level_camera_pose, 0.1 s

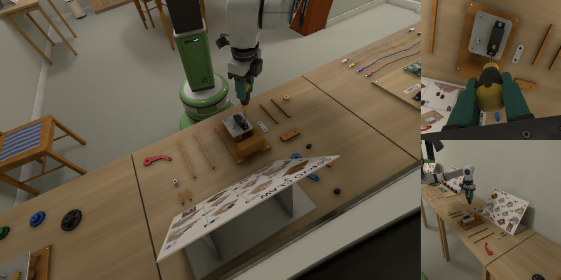R 45 406 461, -1 100 0, 61 0 79, 31. Base. Camera 648, -13 81 57, 99 15 0
R511602365499600500561500579031 B500500500

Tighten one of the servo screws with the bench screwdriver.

R511601365499600500516500599022
